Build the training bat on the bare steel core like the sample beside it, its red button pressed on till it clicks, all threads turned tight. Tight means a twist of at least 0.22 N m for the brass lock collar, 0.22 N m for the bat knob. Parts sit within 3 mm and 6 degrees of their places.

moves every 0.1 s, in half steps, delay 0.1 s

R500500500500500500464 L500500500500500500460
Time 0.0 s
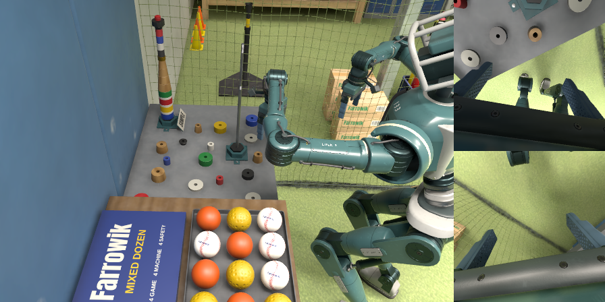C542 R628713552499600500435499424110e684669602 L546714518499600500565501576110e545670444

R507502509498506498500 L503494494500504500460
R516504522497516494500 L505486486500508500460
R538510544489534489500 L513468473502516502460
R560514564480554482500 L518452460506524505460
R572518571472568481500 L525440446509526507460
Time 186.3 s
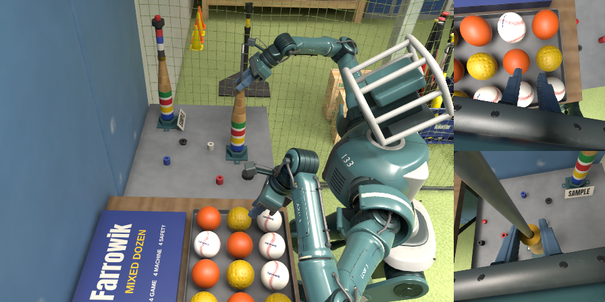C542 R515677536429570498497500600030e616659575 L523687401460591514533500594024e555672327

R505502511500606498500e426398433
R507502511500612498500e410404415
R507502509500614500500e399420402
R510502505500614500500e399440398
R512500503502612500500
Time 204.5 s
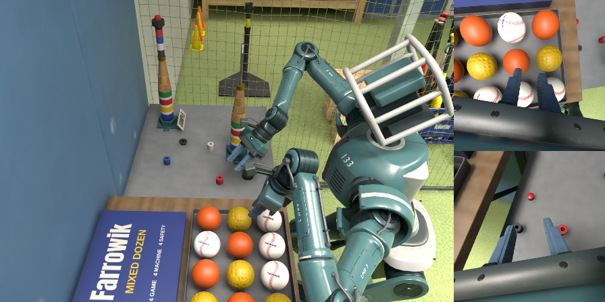C542 R512722477437571467453499588043e577659560 L523687401460591514533500594024e555672327

R488558459500464500500
R488564459500466500500e461518470
R485566462500470500500e459518466
R487556471500482500500
R492538483500492500500
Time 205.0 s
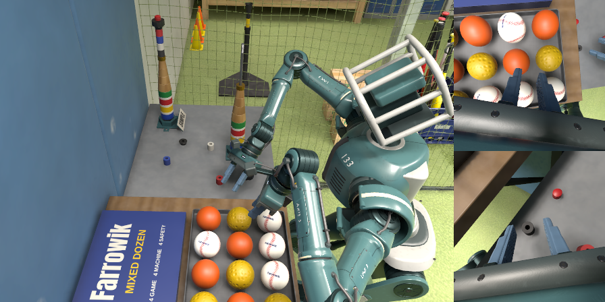C542 R509737466451571449427499569043e567665554 L523687401460591514533500594024e554672327

R497518494
R498506498
hold
hold
R498510496
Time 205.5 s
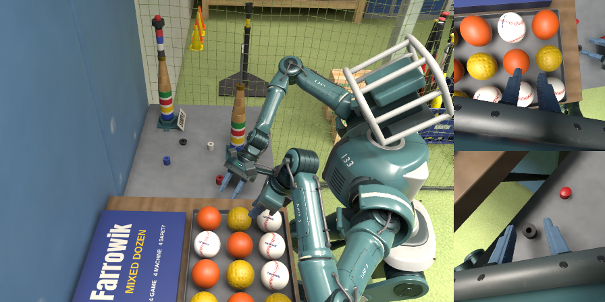C542 R508743464453571447425499566043e565669552 L523687401460591514533500594024e555672327

R495522489
R496540484498502498500
R496548484
R497546488500500500500
R498532496e493524493
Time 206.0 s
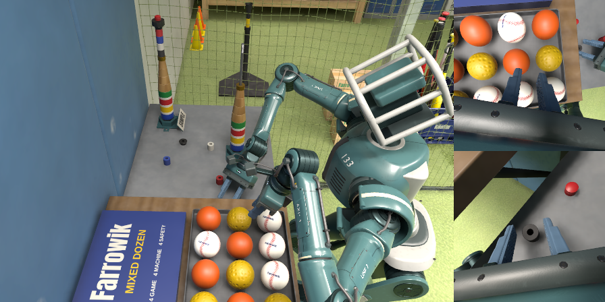C542 R507750461453571447425500567043e562677551 L523687401460591514533500594024e555672327

R500518500
R500506500
hold
R500498500500500500460
R500500500500500500460
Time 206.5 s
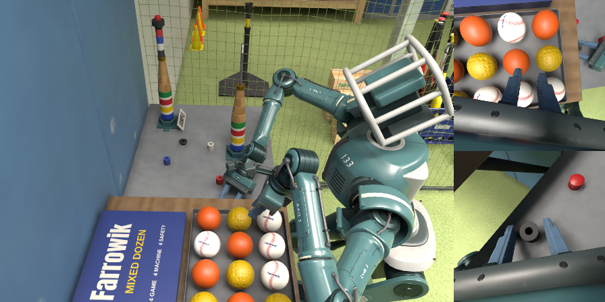C542 R506754460453571447425500566043e561681550 L523687401460591514533500594024e554672327

R500500500500500500461
hold
hold
hold
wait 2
R500486500
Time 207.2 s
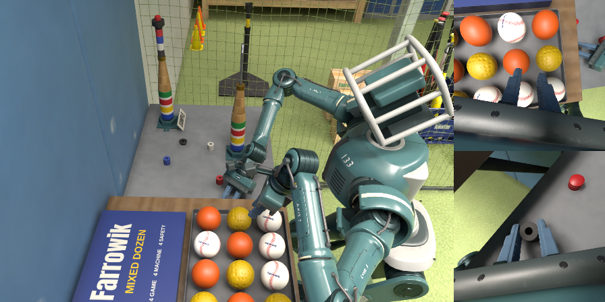C542 R506754460453571447425500566026e561681550 L523687401460591514533500594024e554672327

R500466502
R500438504500504500500
R501414508500508500500e518430506
R503398514500512500500e526418506
R502390518500514500500e535416511
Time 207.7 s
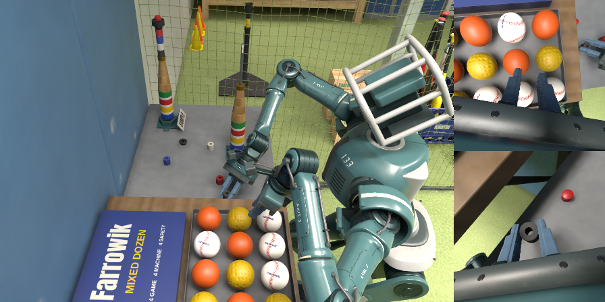C542 R507740461451571449428500569026e563671551 L523687401460591514533500594024e554672327

R504390524500516500500e541424512
R505390529500518500500e547430513
R505392533500520500500e553436515
R507392537500520500500e555446515
R506394541500520500500e557456517
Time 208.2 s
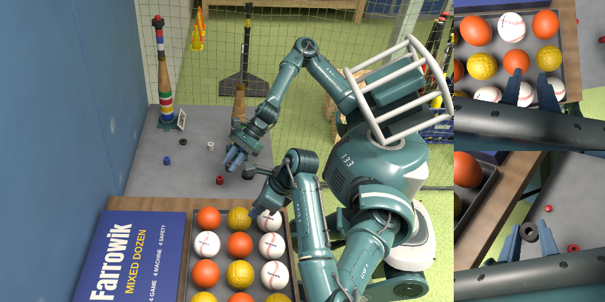C542 R508711469443570457440500580026e574652554 L523687401460591514533500594024e555672327

R508396545500520498500e557462517
R507396549500518498500e555470517
R507400551500518500500e553476515
R507402555500518500500e551480515
R509402557500518500500
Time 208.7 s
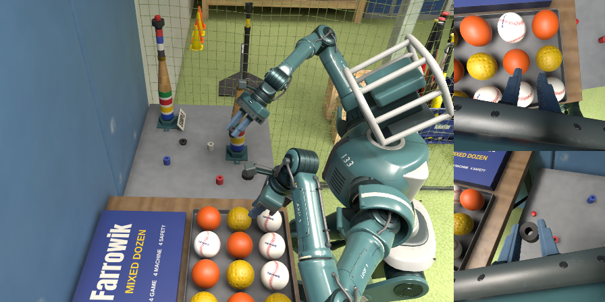C542 R510684481437571468454500589026e589643559 L523687401460591514533500594024e555672327

R510402561500518500500
R510406563500518500500
R510406565500518500500
R509408569500520500500
R511412571502520500500e532484499
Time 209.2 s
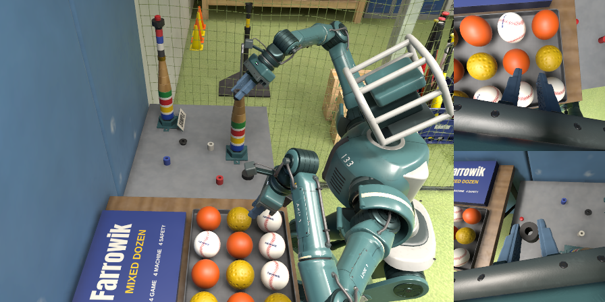C542 R513659498433571478469500595026e600640562 L523687401460591514533500594024e555671327

R513414576502520500500e530484497
R513416580500520500500e526486496
R512420582500522500500e523488494
R512426588500524500500e512492497
R510434587502526500500e502498498
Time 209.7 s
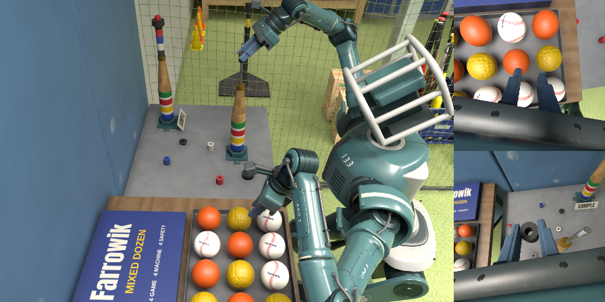C542 R516637519430571491488500599026e607636561 L523687401460591514533500594024e555672327

R506454583500526500500
R502476566500522500500
R498498544502516500500
R494512524502510500500
R493514507
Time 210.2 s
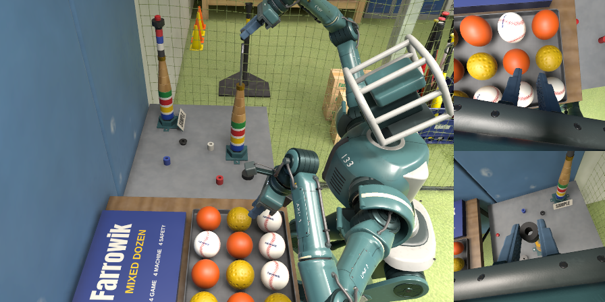C542 R517629536430571504506500600026e608636561 L523687401460591514533500594024e555672327

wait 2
R500500500
hold
R498504500
R498506500
R498510500
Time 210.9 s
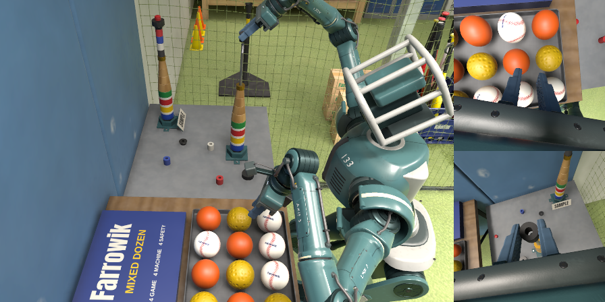C542 R516631536430571505507500600026e608637562 L523687401460591514533500594024e554672327

R500510500
R500512500
R500512500
R500512500
R500512500
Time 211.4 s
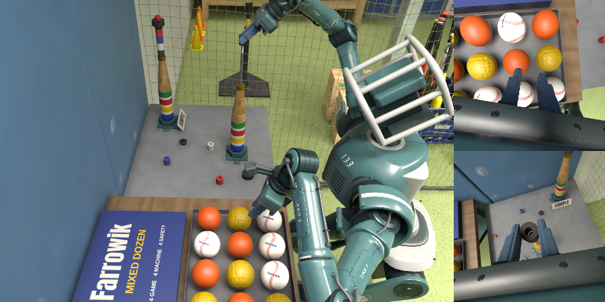C542 R516634536430571505507500600026e608638563 L523687401460591514533500594024e554672327

R500508500
hold
hold
R500516500
R500534500
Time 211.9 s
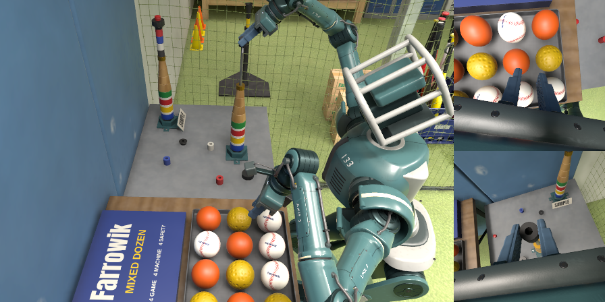C542 R516635536430571505507500600026e609639564 L523687401460591514533500594024e554672327

R500562500
R500584500e518536526
R500602500e519544530
R500606500e517546528
R500600498e516544526
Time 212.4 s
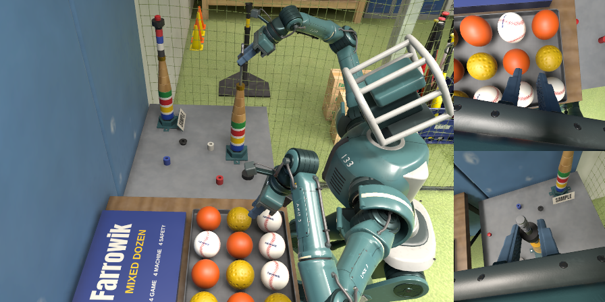C542 R516655536429571505507500600026e612647569 L523687401460591514533500594024e554672327

R500584500e510536519
R502558500
R500536500500500500518
R500518498
hold
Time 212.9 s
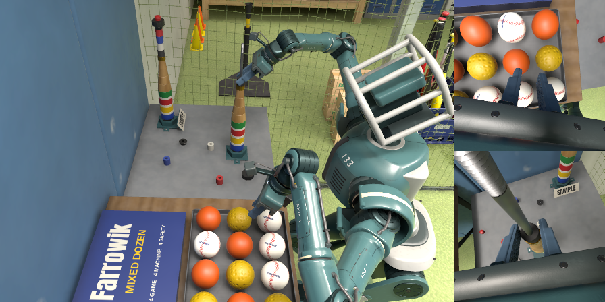C542 R516672536429571505507500600034e614655574 L523687401460591514533500594024e555671327

hold
hold
hold
R512492501
R526482500
R542472504500494500500
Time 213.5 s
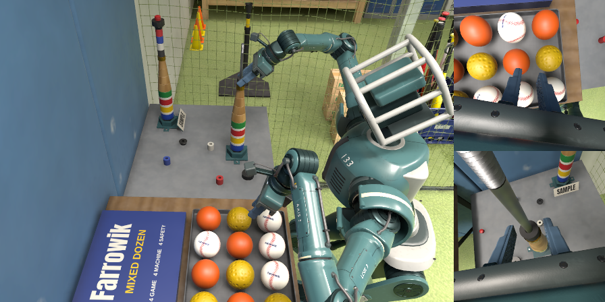C542 R518671536429571505507500600044e615656574 L523687401460591514533500594024e555671327

R547468511500488500500
R540474520500480500500
R527486529500474500500
R513502537498468498500
R500516540498464498500
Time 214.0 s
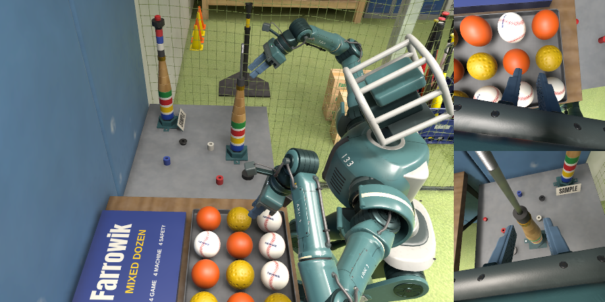C542 R527665541429570494491500600044e622663577 L523687401460591514533500594024e555671327

R490528543500462500500
R482534542500462502500
R478542540500462500500
R474548538500462500500
R471556535502460500500
